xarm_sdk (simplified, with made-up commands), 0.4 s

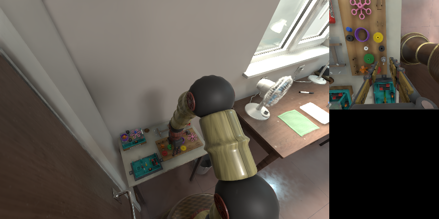R 479 37 90, -1 0 -100, -97 -24 1, 35. Camera 53 178 978, 66 -12 -74, -17 -99 0
arm.set_servo_cartesian([479.1, 37.4, 90.0, 179.6, -0.1, -76.4])
arm.set_gripper_position(225)

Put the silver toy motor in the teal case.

arm.set_servo_cartesian([481.7, 37.4, 46.0, 179.8, -0.2, -76.4])
